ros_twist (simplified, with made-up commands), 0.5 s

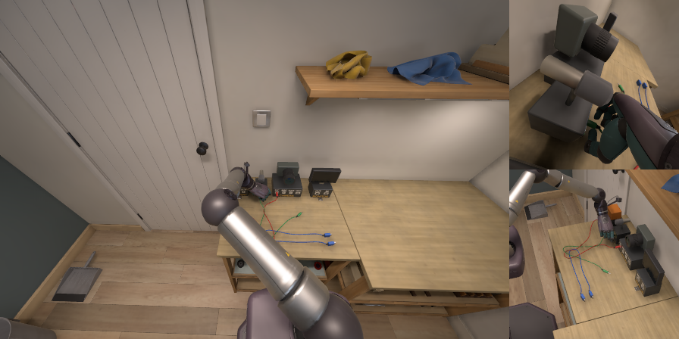R 621 136 33, 14 -1 -99, -9 -100 0, 9, tips 17 30 106, 18 65 108, 6 43 73, -10 40 63, -21 39 58. Base. Camera 26 158 801, 73 2 -69, 3 -100 0

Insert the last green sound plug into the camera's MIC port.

twist: {linear: {x: -0.070, y: -0.103, z: 0.069}, angular: {x: 0.00, y: 0.00, z: -0.42}}
gripper: {position: 0.009}
thumb: {thumb_x: 0.000, thumb_y: 0.000, thumb_z: 0.000}
index: {index_x: 0.000, index_y: 0.000, index_z: 0.000}
middle: {middle_x: -0.001, middle_y: 0.000, middle_z: 0.002}
ring: {ring_x: 0.000, ring_y: 0.000, ring_z: 0.002}
little: {little_x: -0.001, little_y: -0.001, little_z: 0.003}
cmd_vel: {linear: {x: 0.000, y: 0.000}, angular: {z: 0.000}}
